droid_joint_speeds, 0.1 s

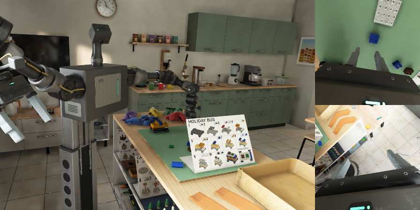R joints -6 123 1 66 -64 55 68, 456 -672 490, 49 27 -83, 40 -91 -6, 110. L joints 77 79 -94 86 -74 -1 -36, 394 623 92, -1 -1 -100, 72 -69 0, 43. Torso joints 833. Base. Camera 975 -1012 702, -45 85 -26, 88 48 5

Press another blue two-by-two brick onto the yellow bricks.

[0.02, -0.01, 0.00, 0.02, -0.01, -0.02, 0.00, 0.00, -0.16, -0.27, -0.05, -0.48, 0.23, 0.09, -0.21, 0.61, 0.003, 0.000, 0.000, 0.00]
